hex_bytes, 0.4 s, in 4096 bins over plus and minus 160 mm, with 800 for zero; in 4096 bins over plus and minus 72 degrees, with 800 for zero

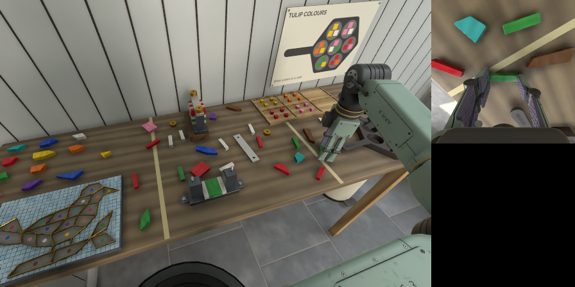R 357 467 438, 0 100 0, 23 0 97, 49. Base. Camera 487, 0 71 71, 100 0 0

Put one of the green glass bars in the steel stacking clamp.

800801759800800800A40800800800
